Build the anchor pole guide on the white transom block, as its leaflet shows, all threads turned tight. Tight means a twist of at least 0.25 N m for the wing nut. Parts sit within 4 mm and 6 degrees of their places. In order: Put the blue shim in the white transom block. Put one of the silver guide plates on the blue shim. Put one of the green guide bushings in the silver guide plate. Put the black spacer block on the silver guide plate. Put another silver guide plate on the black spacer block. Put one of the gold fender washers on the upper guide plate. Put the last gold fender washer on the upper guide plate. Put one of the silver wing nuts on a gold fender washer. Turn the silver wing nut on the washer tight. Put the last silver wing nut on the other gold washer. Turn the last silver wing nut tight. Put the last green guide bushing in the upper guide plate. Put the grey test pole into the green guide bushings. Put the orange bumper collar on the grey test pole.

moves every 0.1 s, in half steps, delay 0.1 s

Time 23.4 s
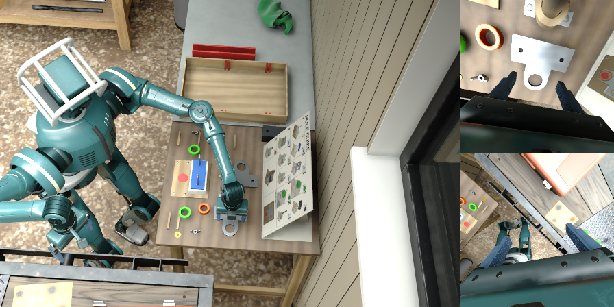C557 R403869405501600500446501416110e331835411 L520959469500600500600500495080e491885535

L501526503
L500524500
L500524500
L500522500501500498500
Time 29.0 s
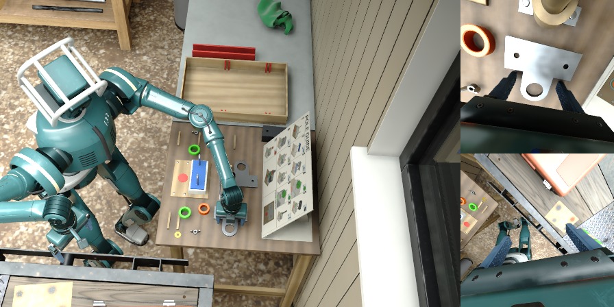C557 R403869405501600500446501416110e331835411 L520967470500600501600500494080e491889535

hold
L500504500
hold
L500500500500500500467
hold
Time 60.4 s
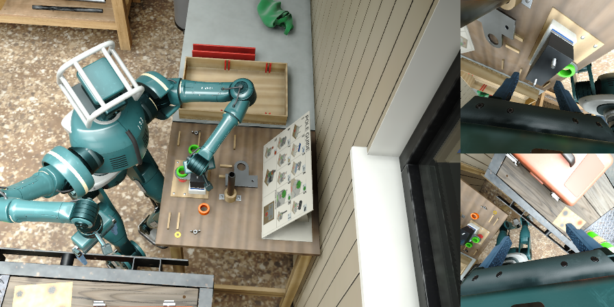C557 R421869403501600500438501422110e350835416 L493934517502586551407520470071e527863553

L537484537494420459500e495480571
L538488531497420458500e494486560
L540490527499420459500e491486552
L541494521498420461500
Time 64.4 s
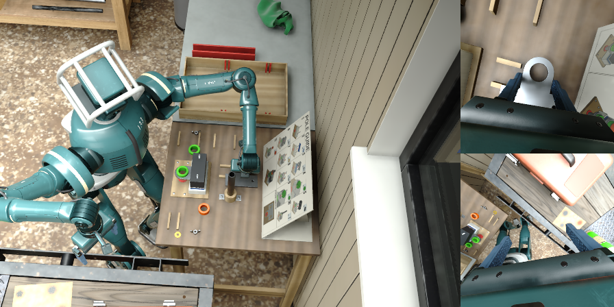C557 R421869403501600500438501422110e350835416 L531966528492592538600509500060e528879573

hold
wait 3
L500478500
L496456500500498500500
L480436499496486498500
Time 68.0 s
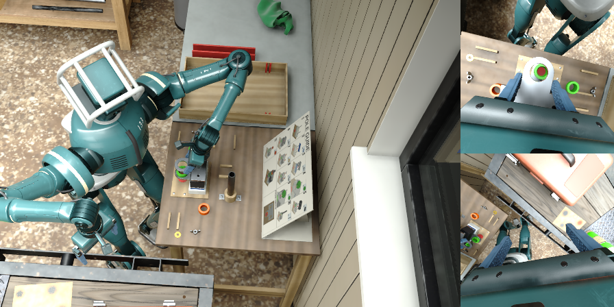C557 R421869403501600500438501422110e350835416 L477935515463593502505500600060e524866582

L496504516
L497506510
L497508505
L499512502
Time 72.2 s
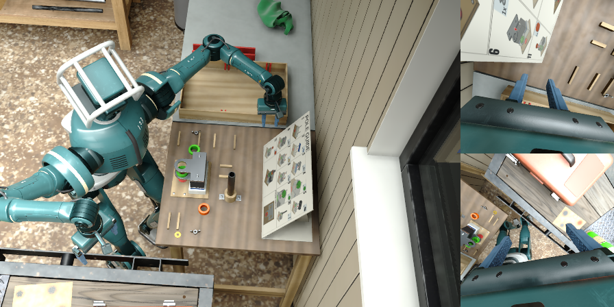C557 R421869403501600500438501422110e350835416 L563939567505599487402503483039e500886619

L605542545487418491500
L607542537484422492500
L610548523484428492500
L608556504485440494500e562480437
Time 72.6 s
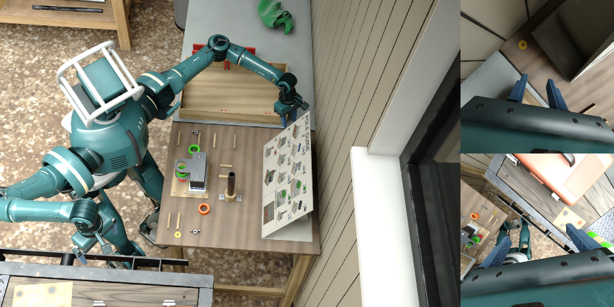C557 R421869403501600500438501422110e350835416 L585948574518597483426502433039e507882613

L592560473491462495500
L570562451
L544554458
L523546478
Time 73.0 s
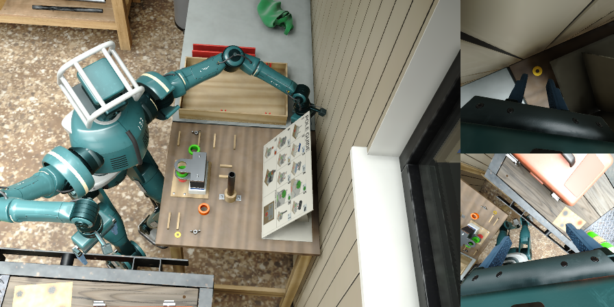C557 R421869403501600500438501422110e350835416 L600960567522596482438500422039e520882597

L511528492
hold
hold
hold
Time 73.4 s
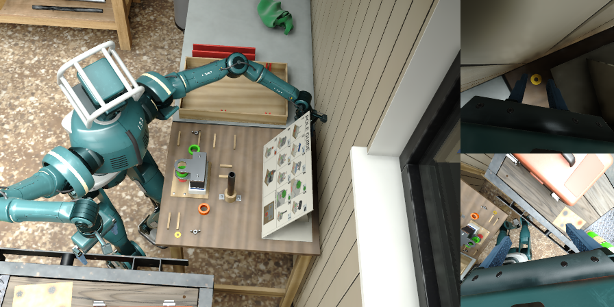C557 R421869403501600500438501422110e350835416 L601963566523596482438500422039e521883594

L503506499498500499500
L503512499
L505514498
L505514498
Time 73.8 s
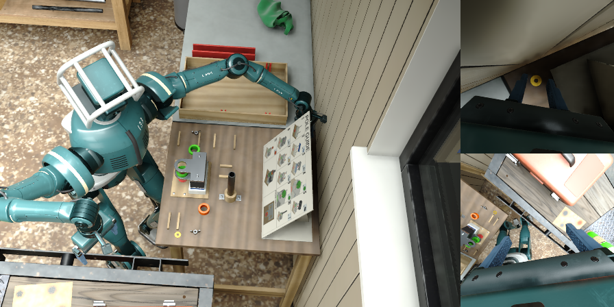C557 R421869403501600500438501422110e350835416 L602965566523595481438500422039e522884593

L504514497
L503514499
L504514497
L504514497
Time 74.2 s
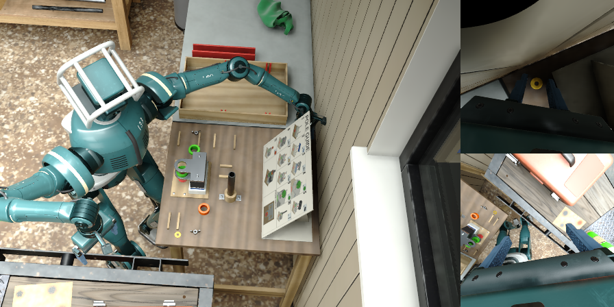C557 R421869403501600500438501422110e350835416 L603968565523595481438500422039e523886591

hold
hold
hold
L501506498500500500473
hold
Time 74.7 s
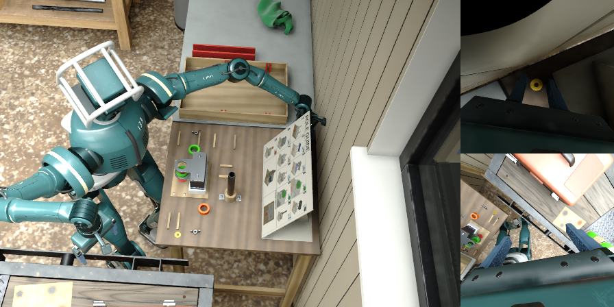C557 R421869403501600500438501422110e350835416 L603968565523595482438500422038e523886591

hold
L502506501
hold
hold
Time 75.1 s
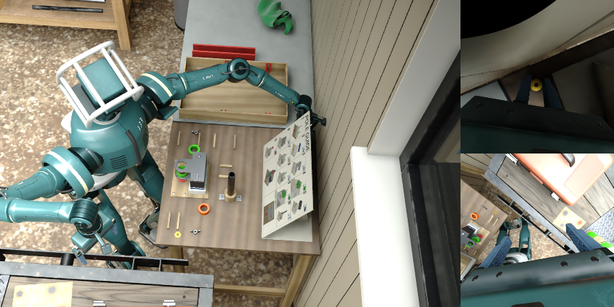C557 R421869403501600500438501422110e350835416 L603968565524595482438500422024e523886590

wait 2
L495484506
L486460515
L471438535501504498500
L451430547504514500500
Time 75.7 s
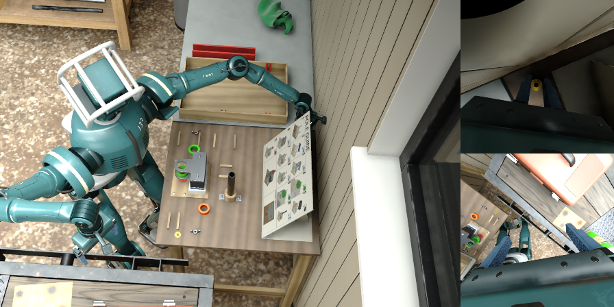C557 R421869403500600500438500422110e350835416 L601963567524595482438500422024e519882598

L424430539511538501500
L400434523519564503500
L387438509523580503500
L384442503522584505500
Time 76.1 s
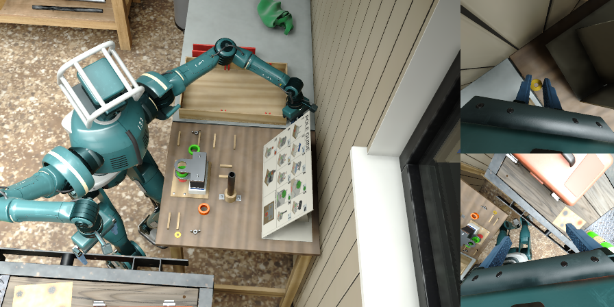C557 R421869403500600500438501422110e350835416 L584949575518597484416507446024e505883615

L382450493520586508500
L384458485518588509500
L386466473515590510500
L389474463512590511500
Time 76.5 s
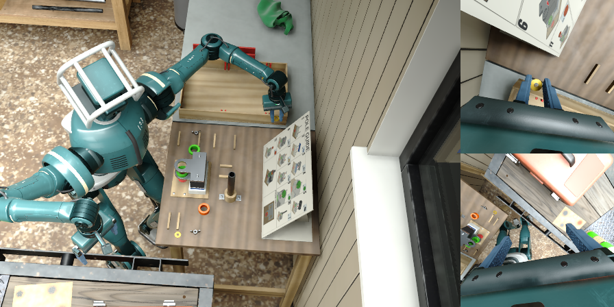C557 R421869403500600500438501422110e350835416 L560939573507599490400507505024e495888623

L389482454511590513500
L391488446508590515500
L389492441505590516500
L391492437501590516500
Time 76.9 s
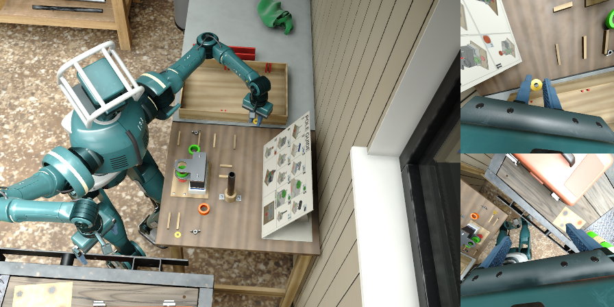C557 R421869403500600500438500422110e350835416 L538935563495600497423498564024e495888623

L391492437497588519500
L389494436496588521500
L386496433493586521500
L384498432493582521500
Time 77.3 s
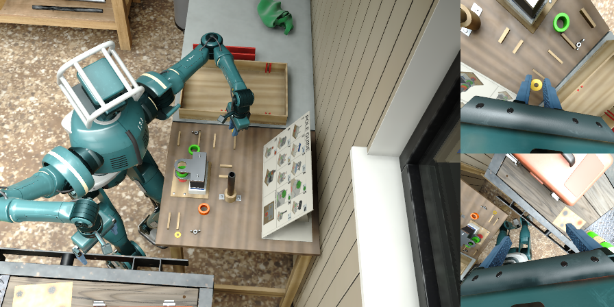C557 R421869403500600500438500422110e350835416 L515934550483599503476493597024e502884618

L387502435492570520500e556470443
L396504440491558518500e556466439
L416506453493540514500
L440504467495526511500
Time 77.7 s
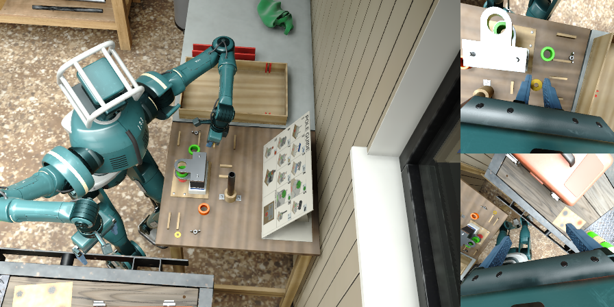C557 R421869403501600500438500422110e350835416 L494934537475596509523497597024e513878606

L468502484
L489500495498504504500
hold
hold
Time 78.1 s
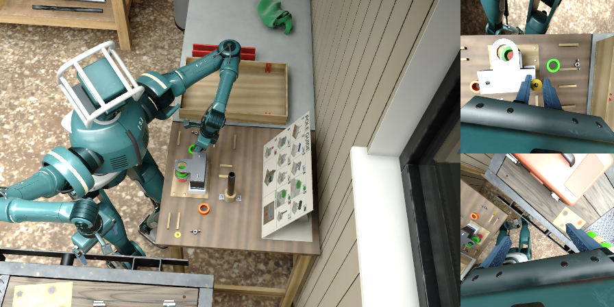C557 R421869403501600500438501422110e350835416 L488935534472595509530500595024e515877603

hold
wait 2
L499502493
L496504487
L496504482
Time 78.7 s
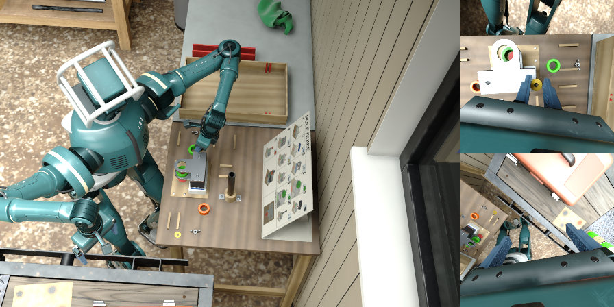C557 R421869403501600500438501422110e350835416 L488935533471595509530500595024e516876602

L497504485
L498504486
L498506490
L499508493
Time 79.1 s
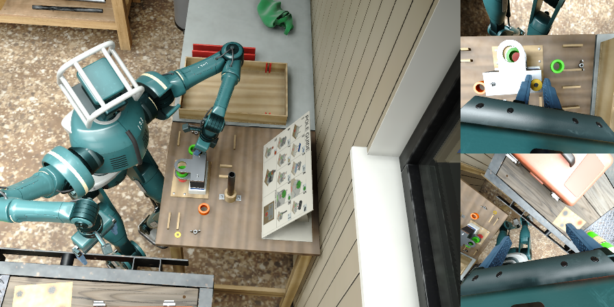C557 R421869403501600500438501422110e350835416 L487936530471595509530500595024e519875598

L499510497
L499512497
L498512499
L500512500
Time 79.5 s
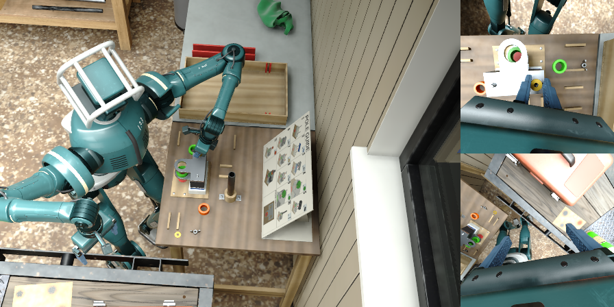C557 R421869403501600500438501422110e350835416 L487938529471595509530500595024e519876597

L500512500
L500508500
hold
hold
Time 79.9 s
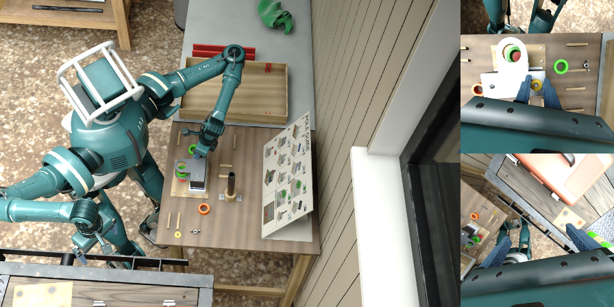C557 R421869403501600500438501422110e350835416 L487940529471595509530500595024e519877597

L500506500
L500510500500500500514
L500510500
hold
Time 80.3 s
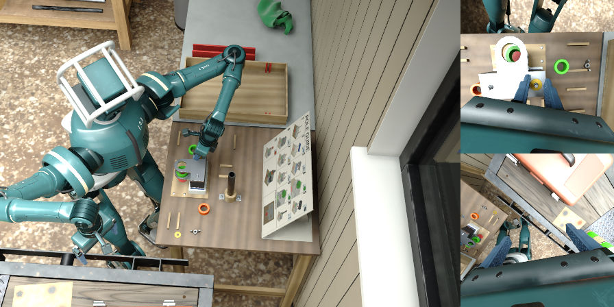C557 R421869403501600500438501422110e350835416 L487942529471595509530500595037e519877596

hold
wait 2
L500476500
L500454500
L500446500
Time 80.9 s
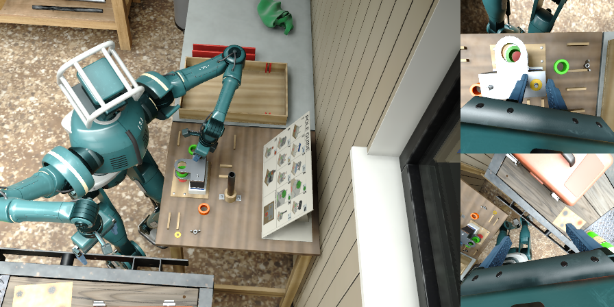C557 R421869403500600500438501422110e350835416 L487938529472595509530500595038e519876597

L500452500e495480509
L500470500
hold
hold
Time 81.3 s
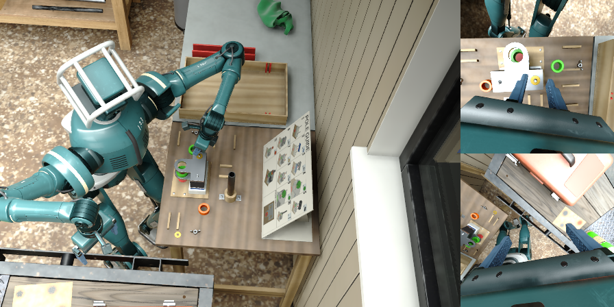C557 R421869403501600500438501422110e350835416 L487930529472595509530500595038e518873598

hold
B498498503
B493493510
B487485520
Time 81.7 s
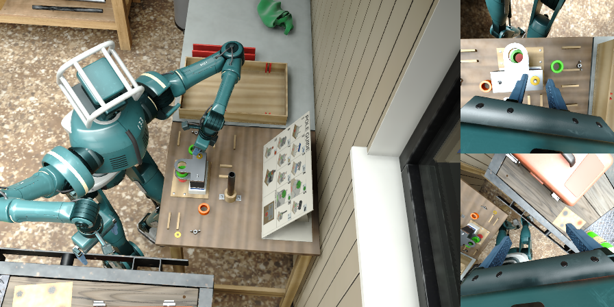C557 R421869403500600500439500421110e350835415 L486931530471595509529500596038e516873599

B481477531
B476470539
B472467545
B471465547
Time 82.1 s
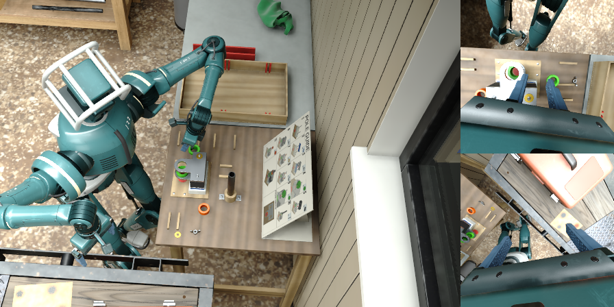C557 R419869402500600500447500415110e347835407 L470930535470595505519500598038e493873606

B472466546
B474468542
B478473536
B483480528
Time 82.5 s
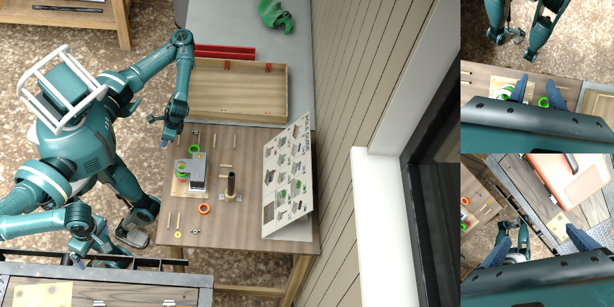C557 R417869400500600500458501409110e345835396 L451930538470595502507500600038e465873612

B490488517
hold
hold
hold
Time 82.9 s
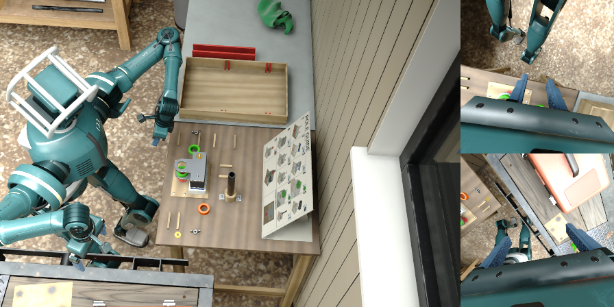C557 R417869400500600500461501408110e345835394 L446930539470595501504500600038e459873613

hold
hold
hold
hold
L506506480498506499507
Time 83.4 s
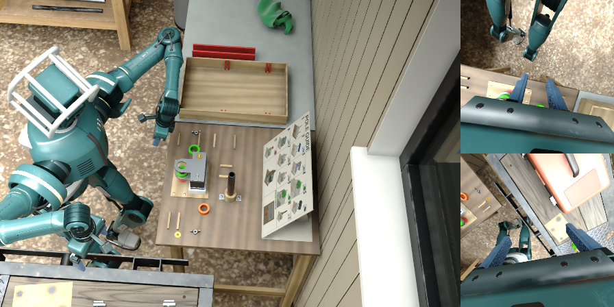C557 R417869400500600500461501408110e345835394 L447930539470595501504500600038e459873613

L513514457496512495500
L520524430493520492500
L527530413492528489500
L530534398492532489500
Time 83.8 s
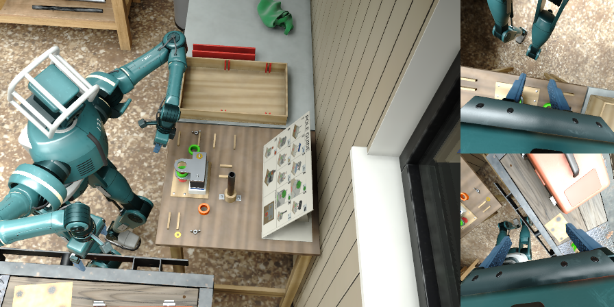C557 R417869400500600500461500408110e345835394 L449934529474596501515503599045e469871600

L533536391492532489500
L533536389490532488500e547500378
L533536389490534488500e536504386
L533536391493534487500e526510388
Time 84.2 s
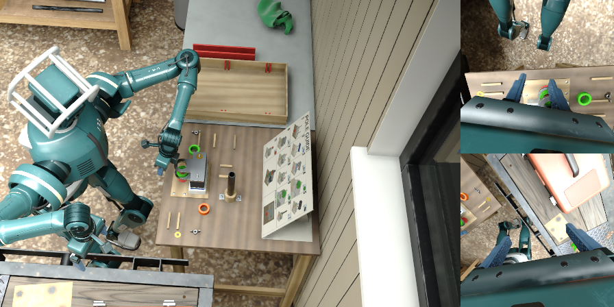C557 R417869400500600500461500408110e345835394 L456941506482598501538506592045e480871575

L534538389493534487500e517516387
L534538389493534487500
L534536389495534488500
L534536389495534488500
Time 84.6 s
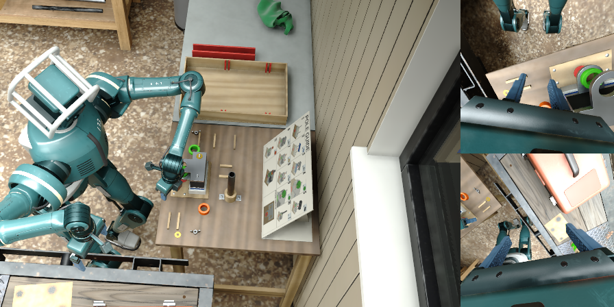C557 R417869400500600500461500408110e345835394 L463949484490599501560505580045e482875551

L533536391496534487500
L532540399497532487500
L529544414498528490500
L518546447496518494500
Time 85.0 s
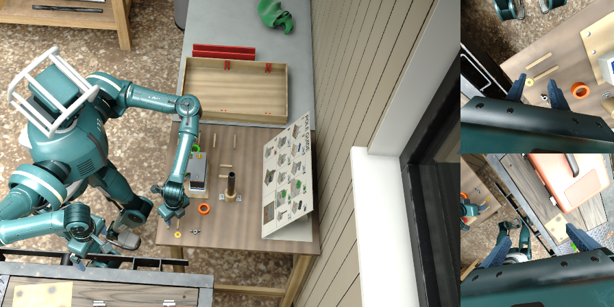C557 R417869400500600500461500408110e345835394 L469957462497600501577501564045e478882531

L509540478
L504526497
L502510501
hold
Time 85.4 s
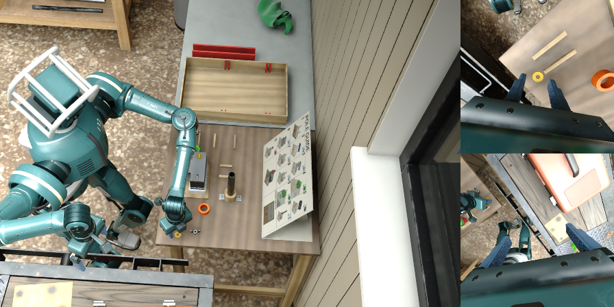C557 R417869400500600500461500408110e345835394 L470964457499600500580500559045e477885528

L502498501501500498500
hold
L500500500
hold
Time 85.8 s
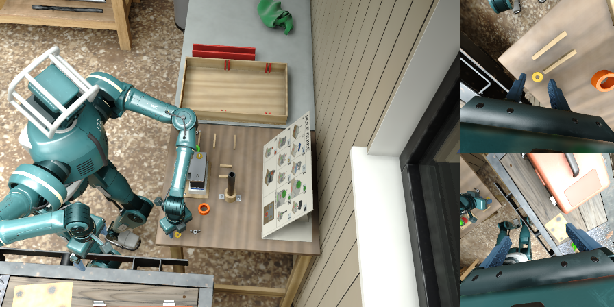C557 R417869400500600500461501408110e345835394 L471964457500600500580500559045e477885528

L501506498
L501512498
L500514500
L502514501
L502514501
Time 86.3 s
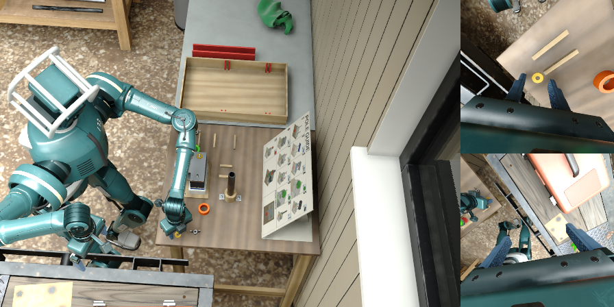C557 R417869400500600500461501408110e345835394 L471966457500600500580500559045e476887528

L499516502
L499516502
L500514500
hold
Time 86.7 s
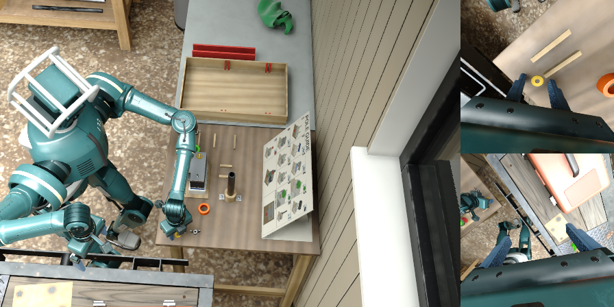C557 R417869400500600500461501408110e345835394 L471969457500600501580500559045e476888527

hold
hold
L500506500499500502467
hold
hold
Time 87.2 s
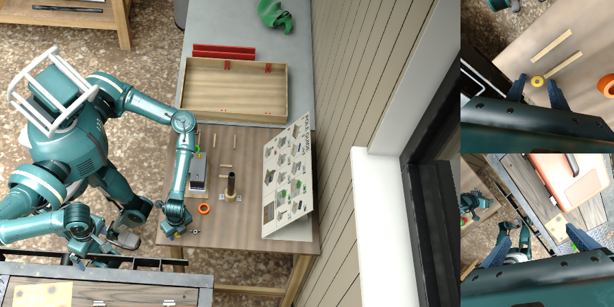C557 R417869400500600500461501408110e345835394 L471969458500600500580500560039e476888528

hold
hold
L498506499
hold
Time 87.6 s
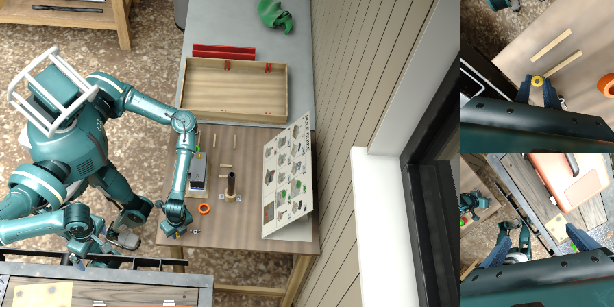C557 R417869400500600500461501408110e345835394 L471969457500600500580500559024e476888528

hold
L500484500
L500462504
L506440519500498500500
L508434538
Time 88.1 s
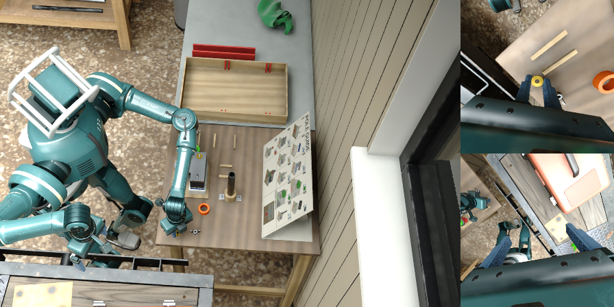C557 R417869400500600500461501408110e345835394 L471962459500600500580500560024e478884530

L515424557500496500500
L518420574e517440576
L521418585500494500500e513442592
L522424592502494501500e507452596
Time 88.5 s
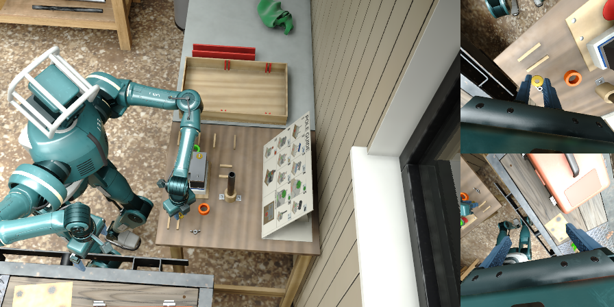C557 R417869400500600500461501408110e345835394 L475946473500600499578500562024e481873546

L526438599502494501500
L527454606502494501500
L526474608502494501500
L524490602502494501500
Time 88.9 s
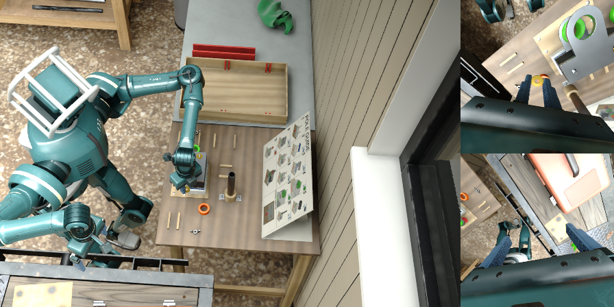C557 R417869400500600500461501408110e345835394 L480936494500600499576500565024e480868569

L520500580
L513502554
L507502526
L503500508500498500500
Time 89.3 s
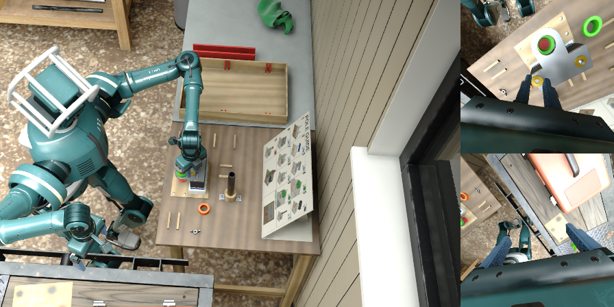C557 R417869400500600500461501408110e345835394 L483936507500600500575500567024e478869581

hold
hold
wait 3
L507502499
L514502498
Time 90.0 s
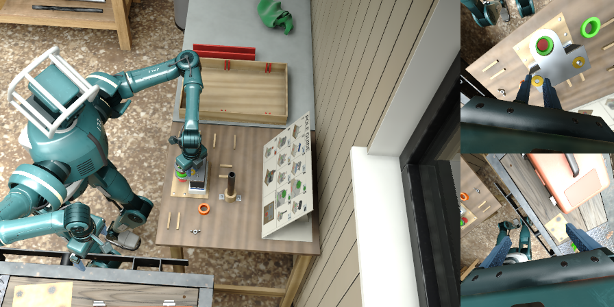C557 R417869400500600500461501408110e345835394 L483936507500600500574500567024e478869581

L516502499
L516502499
L514502498
L513504497
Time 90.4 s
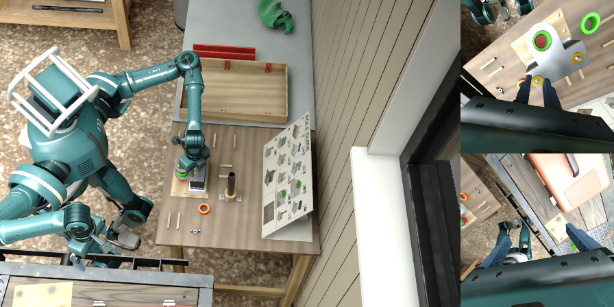C557 R417869400500600500461501408110e345835394 L486936506500600500574500567024e478869580

L507508499
L504510500e501496494
L502512501
L500512500
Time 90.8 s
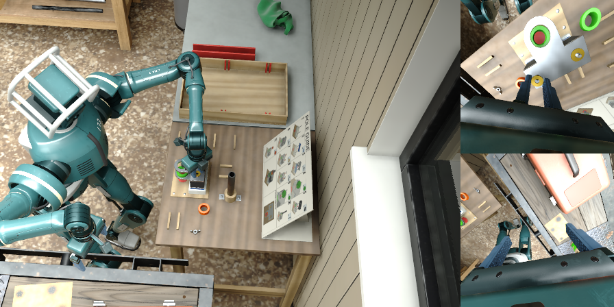C557 R417869400500600500461501408110e345835394 L488938506500600500574500567024e478869579

L500514500
L500512500
hold
hold
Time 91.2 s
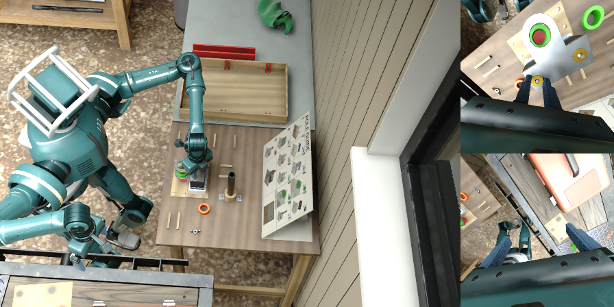C557 R417869400500600500461501408110e345835394 L488940506500600500574500567024e479870579

hold
L500506500
L500512500502502501514
L500510500
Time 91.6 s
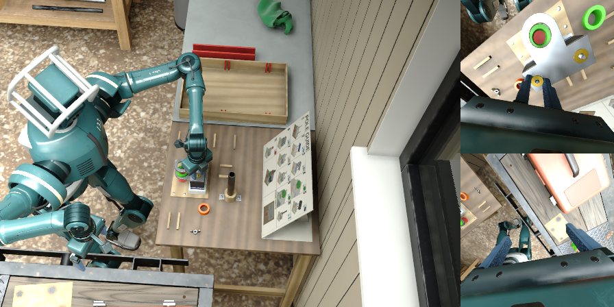C557 R417869400500600500461501408110e345835394 L488942506499600500574500567026e479871579

L500504500500500500500
hold
L500500500
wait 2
L501480503
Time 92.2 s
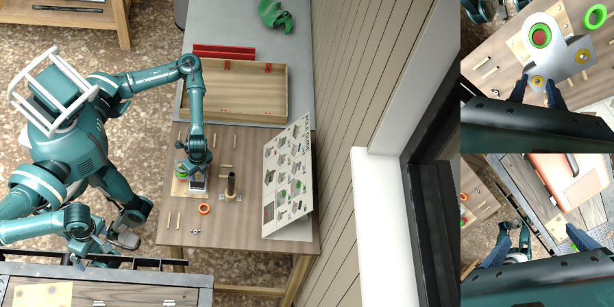C557 R417869400500600500461501408110e345835394 L488942506499600500574500567038e479871579

L501460512500496500500
L496458547501488498500
L494472587500478500500
L494484612498472499500
